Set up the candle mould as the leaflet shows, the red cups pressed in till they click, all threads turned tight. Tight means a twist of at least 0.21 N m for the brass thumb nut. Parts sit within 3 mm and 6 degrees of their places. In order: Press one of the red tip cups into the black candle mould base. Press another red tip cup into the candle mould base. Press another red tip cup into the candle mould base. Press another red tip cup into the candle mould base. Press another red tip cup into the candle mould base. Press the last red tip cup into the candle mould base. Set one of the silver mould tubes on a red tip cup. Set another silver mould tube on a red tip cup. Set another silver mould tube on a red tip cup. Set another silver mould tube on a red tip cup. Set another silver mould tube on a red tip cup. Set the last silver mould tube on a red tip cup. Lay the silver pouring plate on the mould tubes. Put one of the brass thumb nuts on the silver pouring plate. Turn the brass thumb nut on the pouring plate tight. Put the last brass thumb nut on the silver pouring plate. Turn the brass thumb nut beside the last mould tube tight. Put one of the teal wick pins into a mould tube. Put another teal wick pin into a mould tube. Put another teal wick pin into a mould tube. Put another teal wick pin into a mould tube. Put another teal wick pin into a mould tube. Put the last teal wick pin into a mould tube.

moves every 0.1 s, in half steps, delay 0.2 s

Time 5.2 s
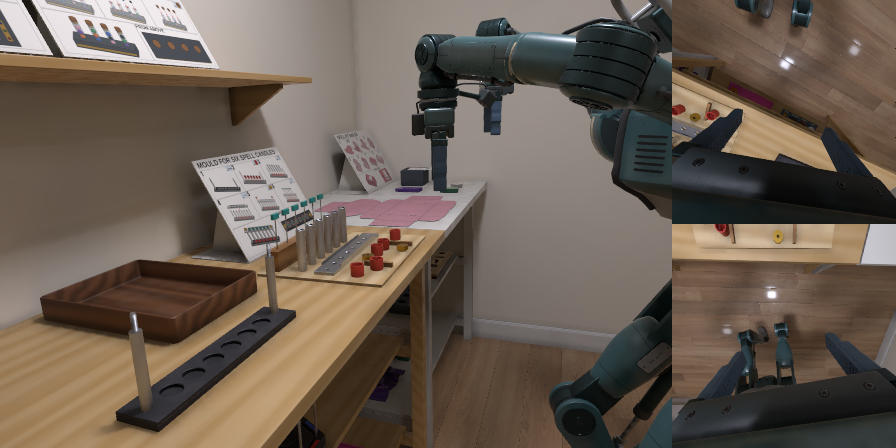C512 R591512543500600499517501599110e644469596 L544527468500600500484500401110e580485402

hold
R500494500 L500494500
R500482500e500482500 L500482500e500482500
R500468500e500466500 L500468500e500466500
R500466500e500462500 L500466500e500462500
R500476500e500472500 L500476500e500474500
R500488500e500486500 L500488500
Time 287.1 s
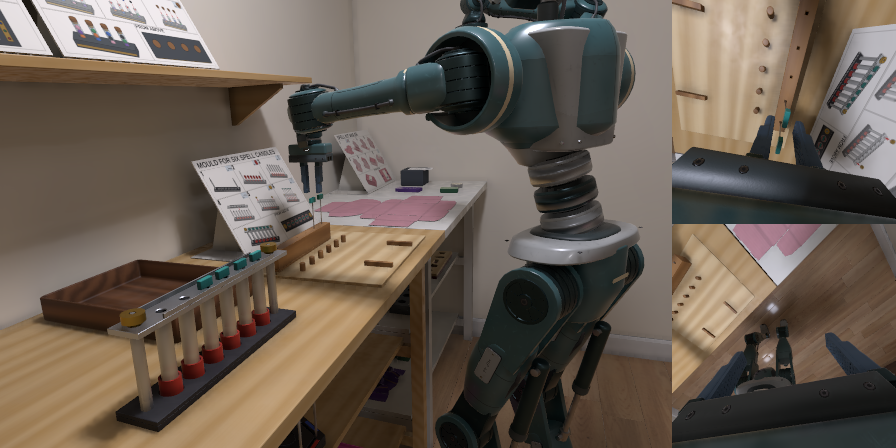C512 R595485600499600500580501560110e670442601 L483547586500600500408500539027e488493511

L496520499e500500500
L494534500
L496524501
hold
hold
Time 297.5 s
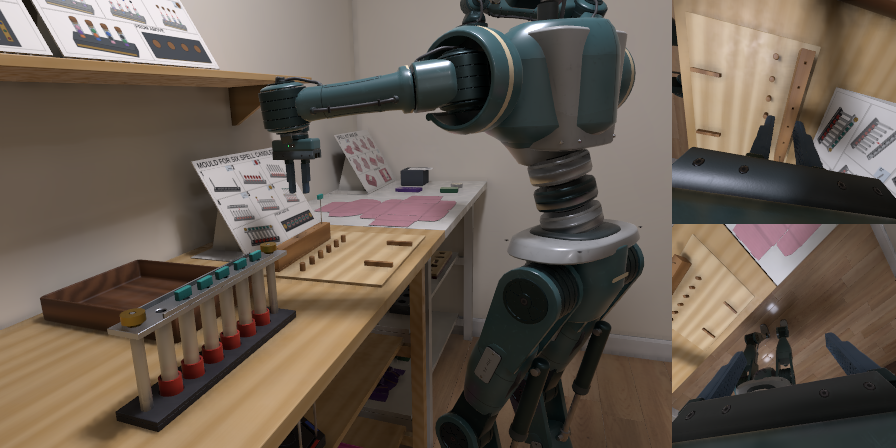C512 R595484600499600500580501560110e670442601 L477542558501600500408500539027e478491480

L526496605
L525496603
L524498597
L518504580e551488578
L512516559
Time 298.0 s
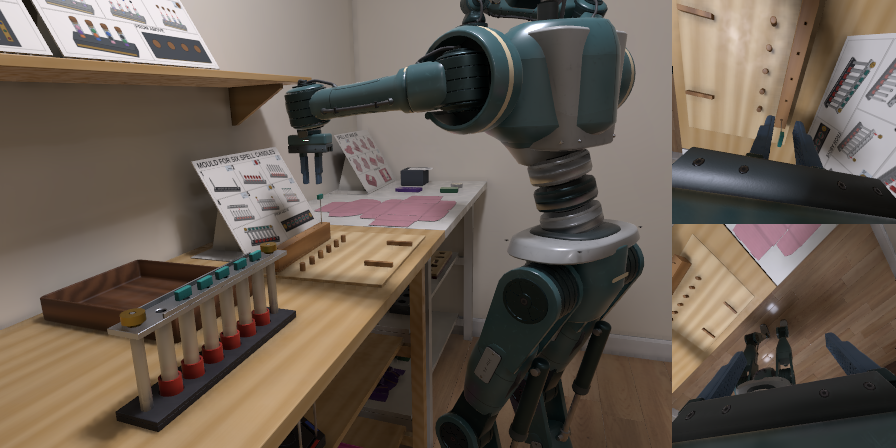C512 R595485600499600500580501560110e670442601 L484541587500600500408500539027e487491509

L507524536
L502526514
L499516502
L498506499
hold
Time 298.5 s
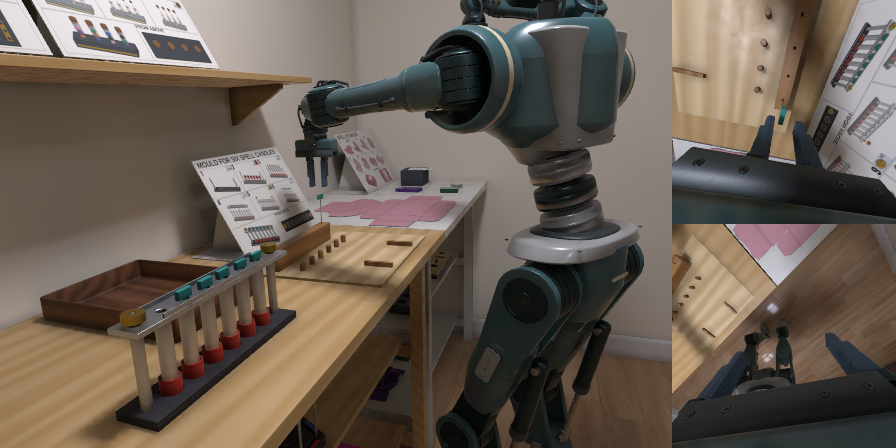C512 R595485600499600500580501560110e670442601 L487546599500600500408500539027e497491524

hold
L502514499
L504528499499500498490
L504532499
L504526499
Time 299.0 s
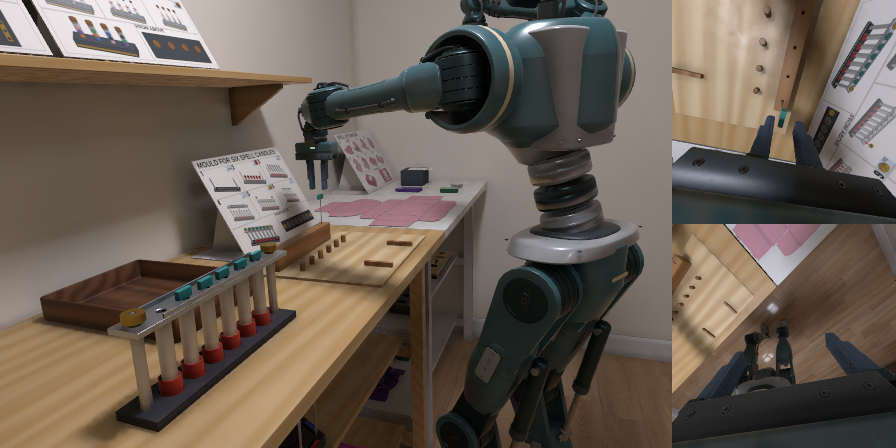C512 R595485600499600500580501560110e670442601 L487548598500600500408500539027e497492524

L502514499
hold
hold
L500500500500500500483
hold
hold
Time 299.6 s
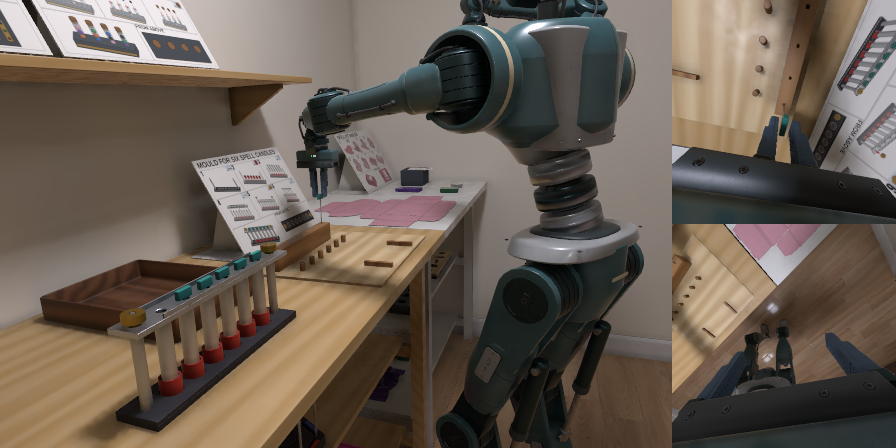C512 R595485600499600500580501560110e670442601 L487553598501600500408501539017e498495524

hold
hold
hold
L500466500
L499430498
L496410487
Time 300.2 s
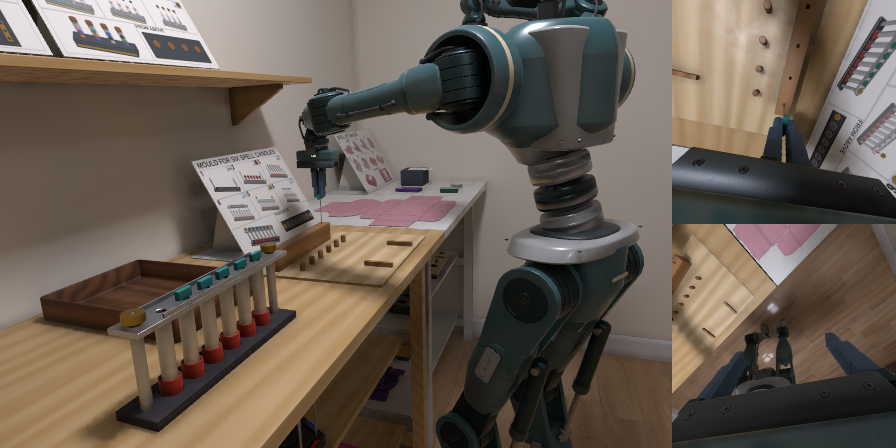C512 R595485600499600500580501560110e670442601 L488552598501600500408501539007e498495524

L493414469
L483438438e453470441
L474468410
L472482394
L474484393
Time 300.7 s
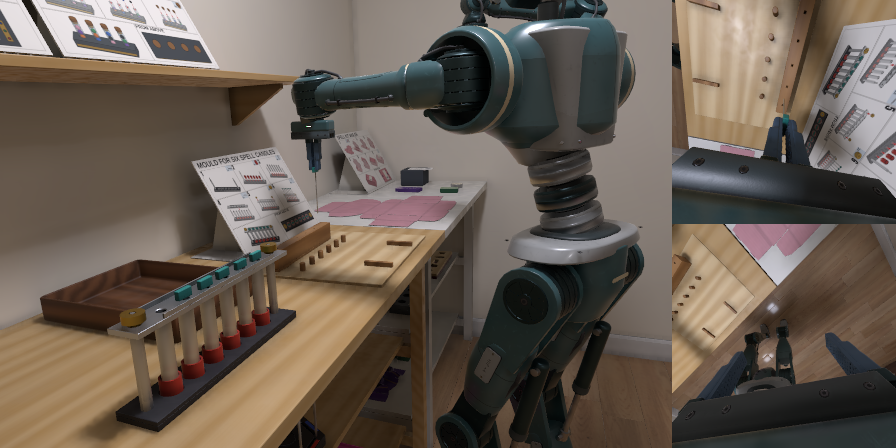C512 R595485600499600500580501560110e670442601 L485532588500600501408500539007e491486516

L474484395
L474484395
L474484393
L472484396e487490397
L472484394
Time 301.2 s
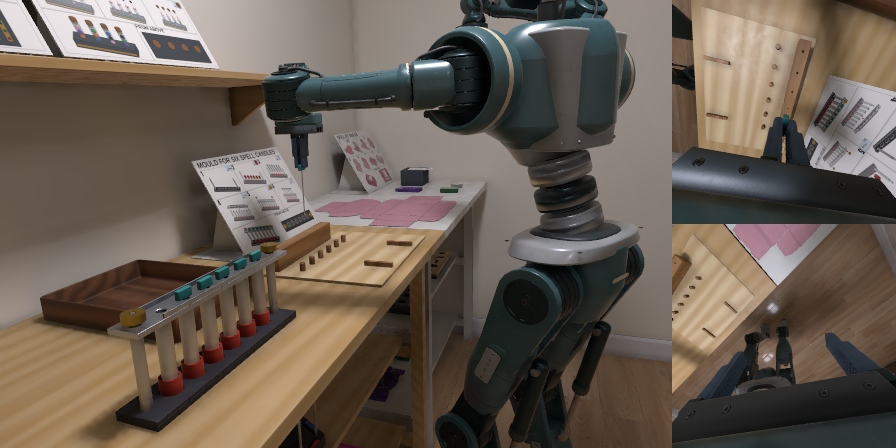C512 R595485600499600500580501560110e670442601 L478527559500600501408500539007e479486487

L474482395
L475482397
L472482396
L472484396
L473482397
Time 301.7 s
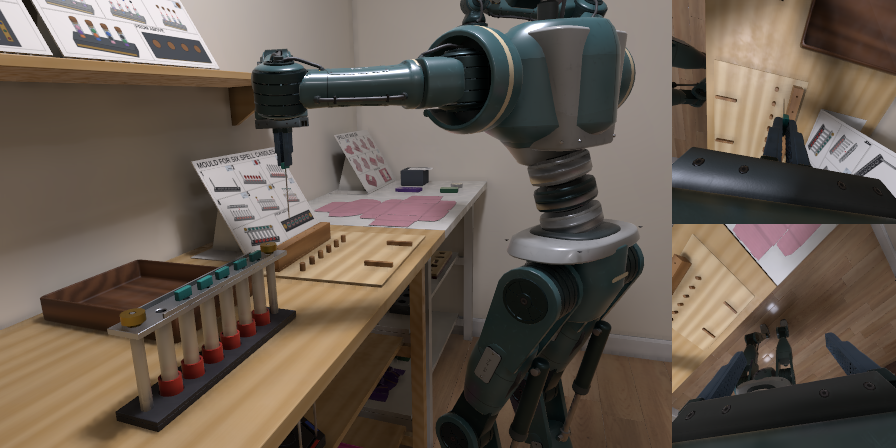C512 R595485600499600500580501560110e670442601 L470522530500600501408500539007e479484459

L472482396498500501500
L474482395
L475482397
L473482397
L473482397
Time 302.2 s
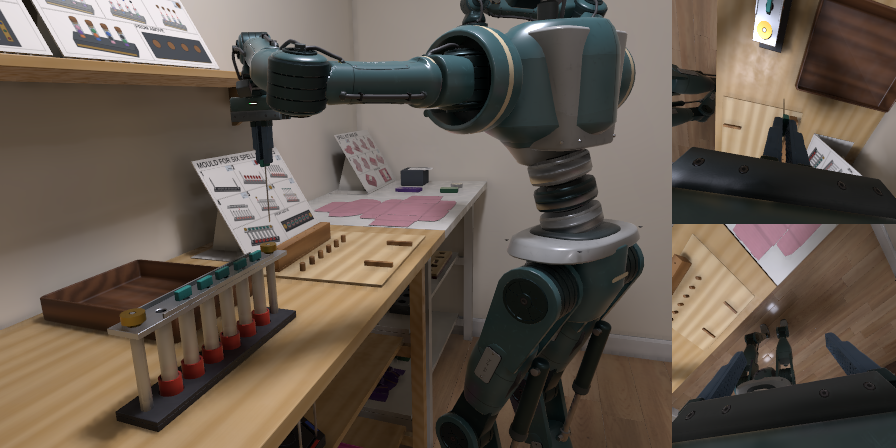C512 R595485600499600500580501560110e670442601 L463517500500600500408500539007e487483434

L472484396
L472488396e540504452
L472494394
L472498394e546494459
L474500395498502499500e547470463
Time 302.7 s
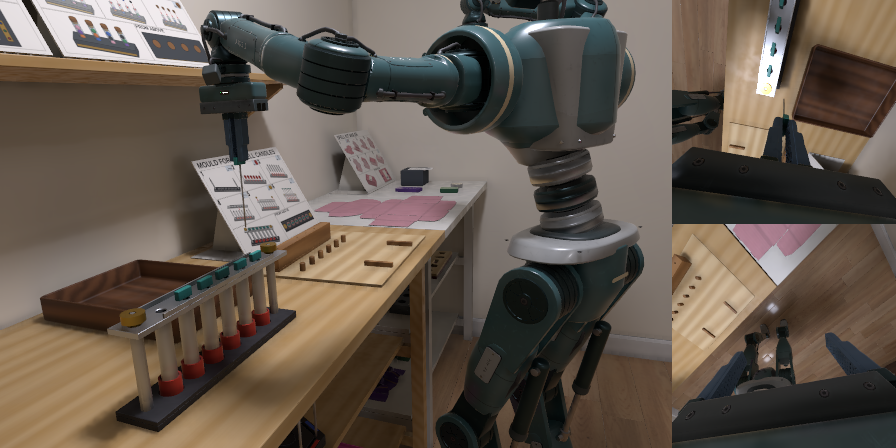C512 R595485600499600500580501560110e670442601 L456513471500600501408500539007e500483418

L474500395e546460467
L472500396e540458475
L472500396e532470482
L472500396
L472500394
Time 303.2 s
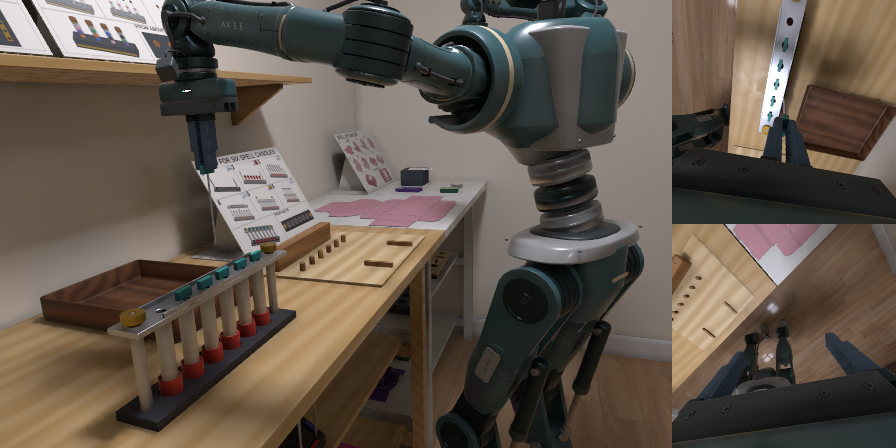C512 R595484600499600500580501560110e670442601 L448513442501600500408501540007e512475408

L472500394
L473502399
L476506409
L483518432
L490532459
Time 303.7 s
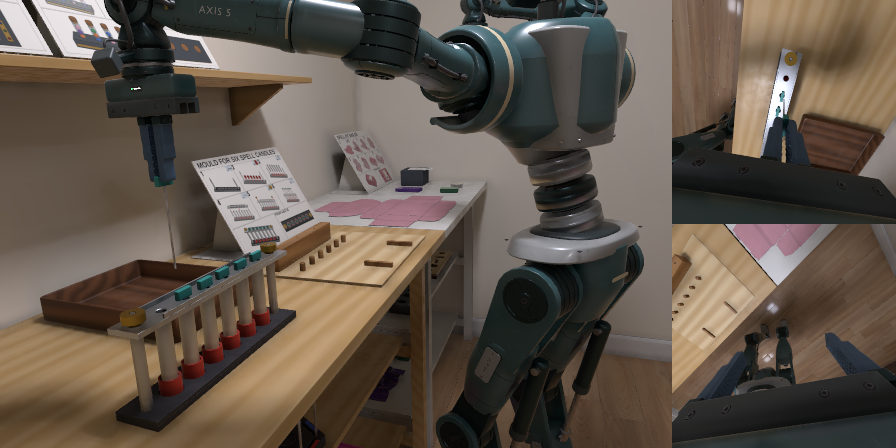C512 R595485600499600500580501560110e670442601 L441513413501600501408500540007e515473407

L493532483
L497524497
L501512502
hold
hold
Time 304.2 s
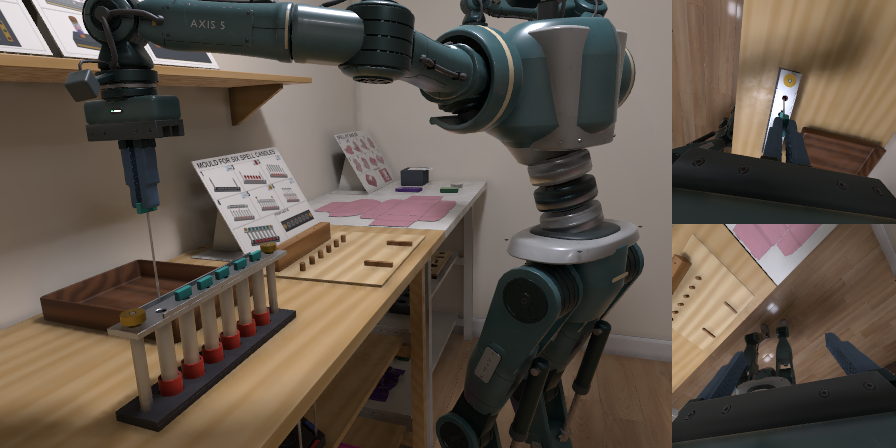C512 R595485600499600500580501560110e670442601 L439520405501600500408501540007e513474408

hold
L497528503502502501500
L495558504504504501500
L498582501504502499500
L499594498
L500586500
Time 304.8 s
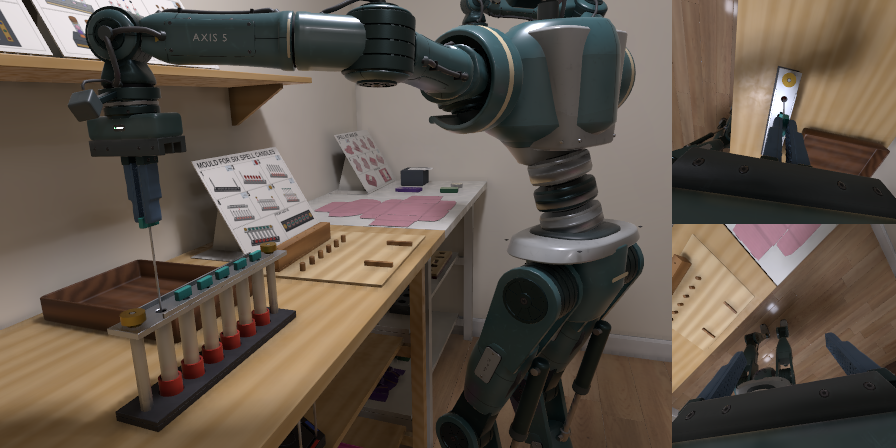C512 R595485600499600500580501560110e670442601 L439527405500600502409499541007e514476407

L500570500
L500552500
L500538500
L500530500
L500524500
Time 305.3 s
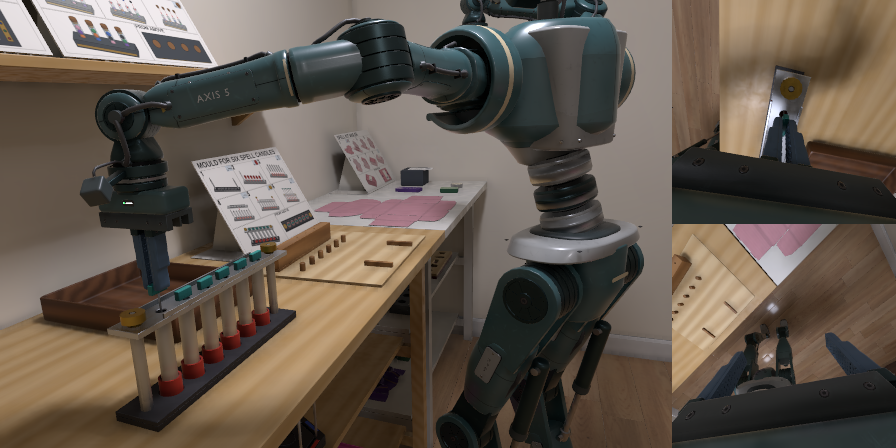C512 R595485600499600500580501560110e670442601 L438548405501600502409500541007e512480408

L500514500
hold
hold
L500500500500500500510
L500500500500500500507
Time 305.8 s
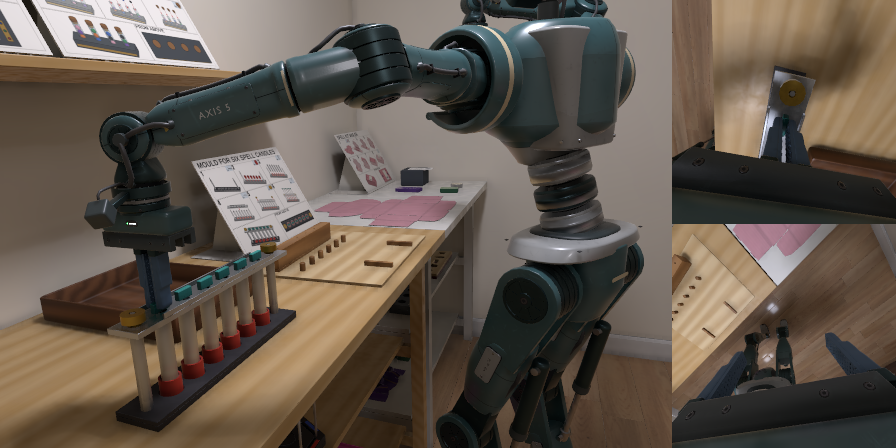C512 R595485600499600500580501560110e670442601 L438553405500600502409499541007e512481408

hold
hold
L502496499500500500515
L502468499
L506436498500500500530
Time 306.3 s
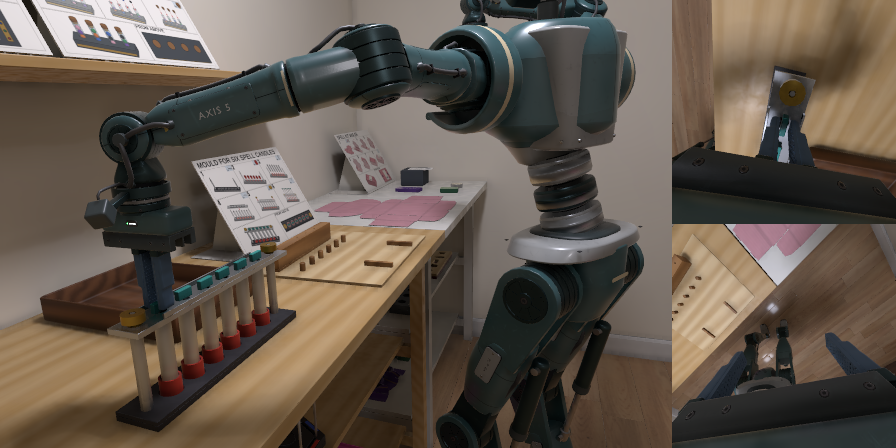C512 R595485600499600500580501560110e670442601 L438553405500600502409499541015e512481408

L526418490
L546418480500500500523
L549434477
L542456481
L526480488
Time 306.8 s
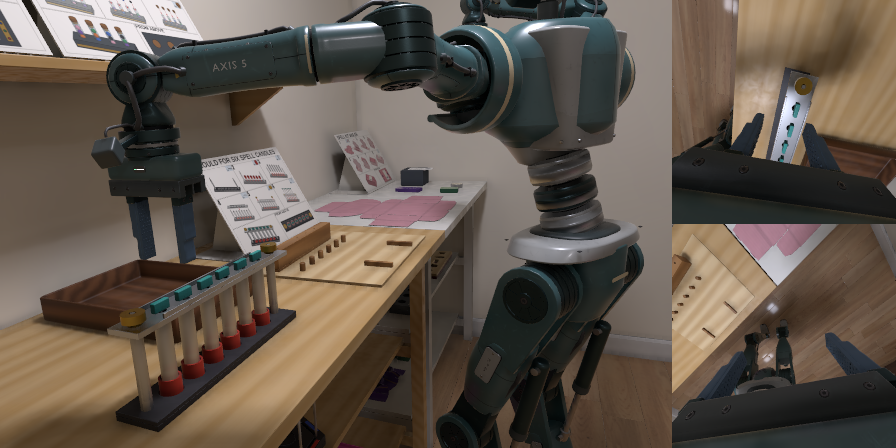C512 R595485600499600500580501560110e670442601 L445535402500600502409499541059e519477404

hold
L500500500
hold
hold
hold
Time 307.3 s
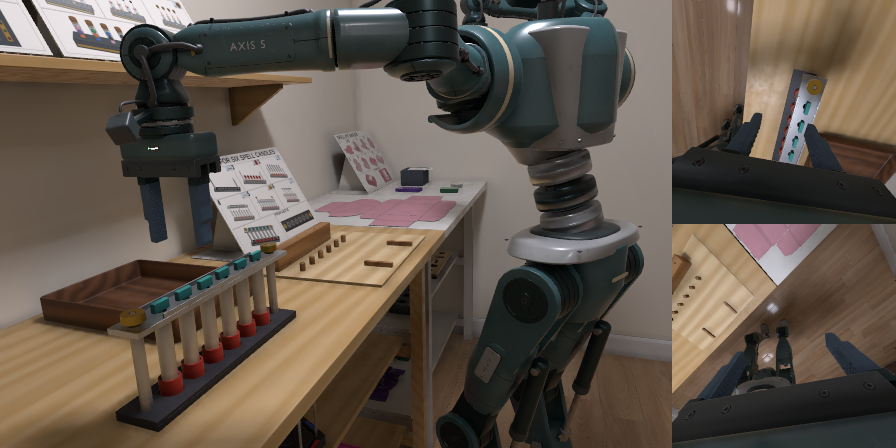C512 R595485600499600500580501560110e670442601 L450531400500600502409499541060e525474401

hold
hold
hold
hold
hold
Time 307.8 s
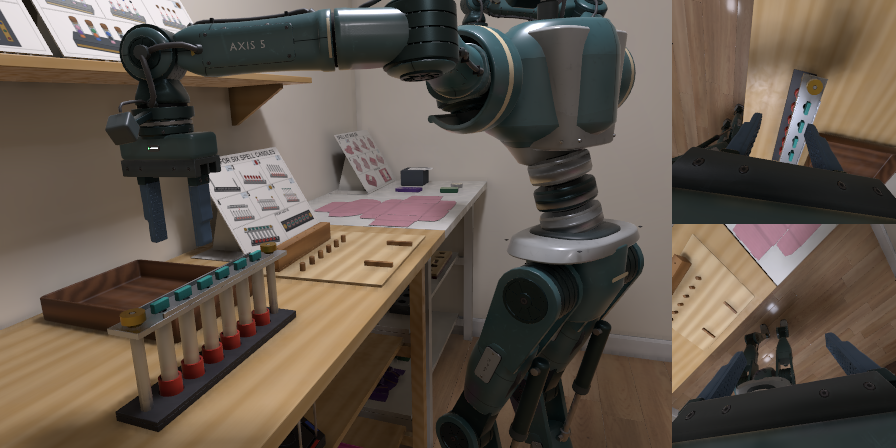C512 R595485600499600500580501560110e670442601 L450531400500600502409499541060e525474401

hold
hold
hold
hold
hold
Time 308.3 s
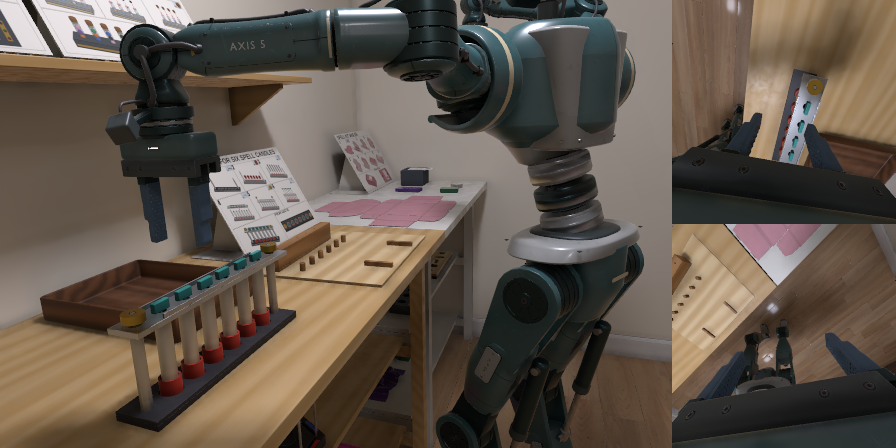C512 R595485600499600500580501560110e670442601 L450531400500600502409499541060e525474401

done
